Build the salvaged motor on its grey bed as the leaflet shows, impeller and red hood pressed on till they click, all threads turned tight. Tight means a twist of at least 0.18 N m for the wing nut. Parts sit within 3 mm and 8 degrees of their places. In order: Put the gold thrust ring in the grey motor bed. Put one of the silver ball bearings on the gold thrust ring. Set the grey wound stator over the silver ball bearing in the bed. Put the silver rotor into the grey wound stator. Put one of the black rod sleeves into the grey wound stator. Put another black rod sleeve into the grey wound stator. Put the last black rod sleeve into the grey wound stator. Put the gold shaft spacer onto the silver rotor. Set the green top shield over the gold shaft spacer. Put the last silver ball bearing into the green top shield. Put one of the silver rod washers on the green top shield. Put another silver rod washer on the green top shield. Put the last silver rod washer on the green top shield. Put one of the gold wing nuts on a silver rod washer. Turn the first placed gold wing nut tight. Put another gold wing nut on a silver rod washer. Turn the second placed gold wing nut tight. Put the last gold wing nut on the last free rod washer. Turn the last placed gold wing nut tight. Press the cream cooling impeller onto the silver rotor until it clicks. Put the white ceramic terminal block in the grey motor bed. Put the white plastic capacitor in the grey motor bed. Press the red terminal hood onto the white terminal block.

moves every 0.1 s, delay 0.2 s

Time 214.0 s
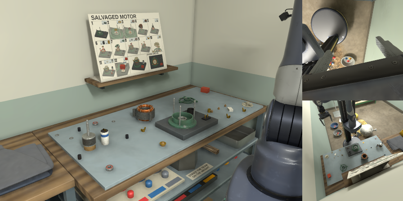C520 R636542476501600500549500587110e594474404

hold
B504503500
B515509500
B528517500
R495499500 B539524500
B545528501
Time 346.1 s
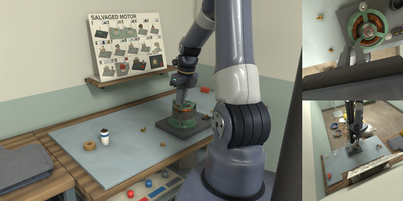C520 R530589488490599512574500567014e548477418

R500508499
R500506500
hold
hold
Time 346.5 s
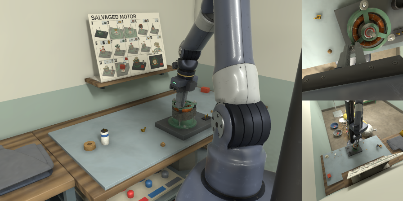C520 R529592488490599512574500567014e547478420

R500500499500500500510
R501500499500500500509
hold
hold
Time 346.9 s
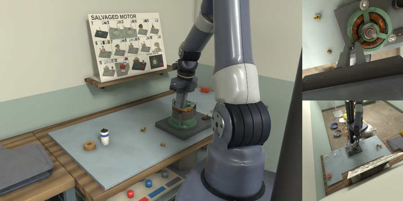C520 R529593488490599512574500567020e547478420

R500500500
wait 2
R498484500500499500500
R494471501500495499500
R482476501499484499500
R470491501498474498503
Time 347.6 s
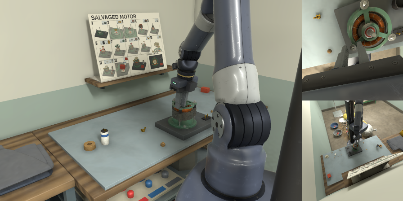C520 R529591488490599512574500567023e548477419

R465499502498469498500
R465501502499468498500
R469508502499468498500
R473517501499468498500
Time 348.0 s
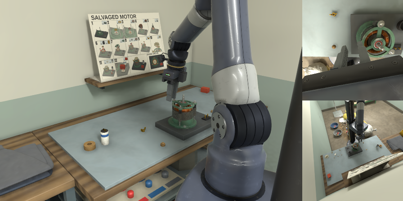C520 R518584488490599506548499588026e544478419

R478524501500468498500
R480528501501468498503
R481529501501468498500
R481529501501468497500
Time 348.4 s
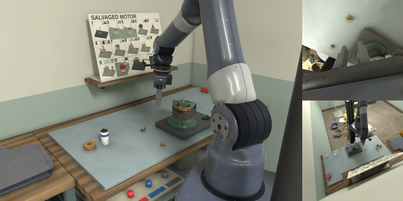C520 R506591489492600500501500600026e537482427

R481529501501469497500
R481529501502470498500
R485527501502473499500
R488524501501479499503
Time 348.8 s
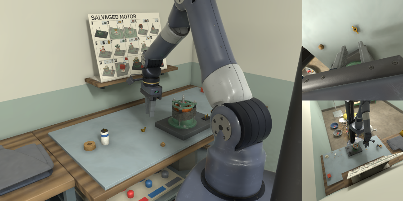C520 R498604490497600498455500589029e529489435

R493514501501489500500
hold
hold
R501499499500500500500
